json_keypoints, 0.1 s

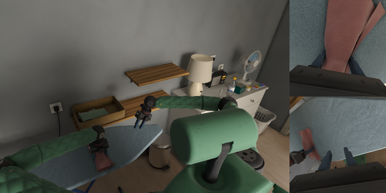R 753 -153 90, 0 43 -90, 0 -90 -43, 39. L 713 147 -7, 0 0 -100, 0 -100 0, 66. Base. Camera -119 344 975, 72 -45 -53, -50 -86 4
{"right": {"points": [753.0, -204.3, 198.8, 752.5, -126.3, 102.9, 752.8, -179.7, 77.7]}, "left": {"points": [713.5, 146.5, 113.3, 713.4, 104.1, -6.9, 713.2, 189.8, -6.6]}, "base": [0.0, 0.0, 0.000]}

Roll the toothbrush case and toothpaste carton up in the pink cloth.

{"right": {"points": [752.9, -204.4, 198.7, 752.4, -126.3, 102.9, 752.7, -179.7, 77.6]}, "left": {"points": [712.4, 146.1, 111.3, 713.4, 100.4, -8.5, 713.2, 191.1, -8.8]}, "base": [0.0, -0.1, 0.000]}
